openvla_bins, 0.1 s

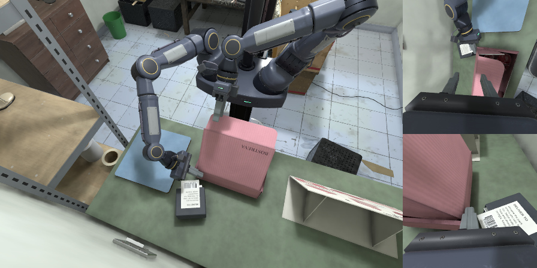R -7 172 878, 78 46 43, -23 84 -49, 0. L 59 -64 721, -17 89 43, 31 -36 88, 50. Base. Camera 933, -5 -52 -85

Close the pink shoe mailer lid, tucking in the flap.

128 128 128 128 128 128 1 128 128 128 128 128 127 116 128 128 128
